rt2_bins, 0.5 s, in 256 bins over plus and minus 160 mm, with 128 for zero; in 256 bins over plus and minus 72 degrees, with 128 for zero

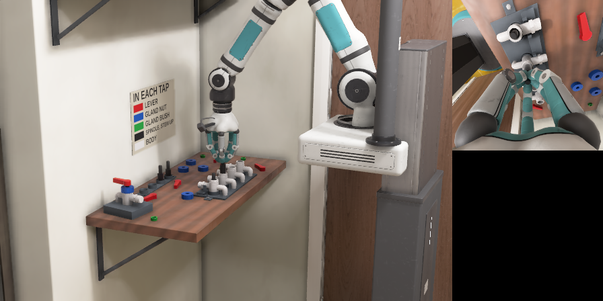R 481 44 104, 1 -3 -100, 39 -92 4, 6, tips 0 -9 147, 10 -2 147, 7 9 147, -7 10 147, -11 -3 147. Base. Camera -485 1873 666, 45 -86 -25, -89 -46 0

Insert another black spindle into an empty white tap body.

0 128 128 106 128 128 128 255 128 128 128 127 128 128 128 128 128 128 128 128 127 127 129 128 128 128
